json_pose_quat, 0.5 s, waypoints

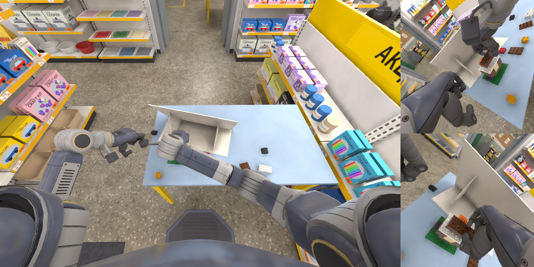R 437 106 904, 0 0 -100, 100 -6 0, 8, tips 18 31 107, 18 62 108, 6 45 63, -10 43 56, -22 42 51. L 403 281 952, 1 0 -100, -82 57 -1, 24, tips 17 -20 107, 17 -74 108, 6 -44 74, -9 -41 66, -21 -39 60. Base. Head 0 56. Camera 104 2 1512, 56 0 -83, 0 -100 0
{"right": {"position": [0.437, 0.106, 0.904], "rotation": [0.000, -0.729, -0.685, 0.001], "gripper": 0.008, "thumb": [0.018, 0.031, 0.107], "index": [0.018, 0.062, 0.108], "middle": [0.006, 0.045, 0.063], "ring": [-0.010, 0.043, 0.056], "little": [-0.022, 0.042, 0.051]}, "left": {"position": [0.403, 0.281, 0.952], "rotation": [0.004, -0.462, 0.887, -0.001], "gripper": 0.024, "thumb": [0.017, -0.020, 0.107], "index": [0.017, -0.074, 0.108], "middle": [0.006, -0.044, 0.074], "ring": [-0.009, -0.041, 0.066], "little": [-0.021, -0.039, 0.060]}, "base": [0.000, 0.000, 0.000], "head": [0.001, 0.977]}

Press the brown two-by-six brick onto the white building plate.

{"right": {"position": [0.436, 0.110, 0.893], "rotation": [0.001, -0.727, -0.686, -0.001], "gripper": 0.000, "thumb": [0.018, 0.035, 0.105], "index": [0.019, 0.057, 0.105], "ring": [-0.011, 0.043, 0.056], "little": [-0.021, 0.041, 0.052]}, "left": {"index": [0.016, -0.074, 0.108], "middle": [0.007, -0.044, 0.074], "ring": [-0.010, -0.041, 0.065], "little": [-0.021, -0.040, 0.059]}}
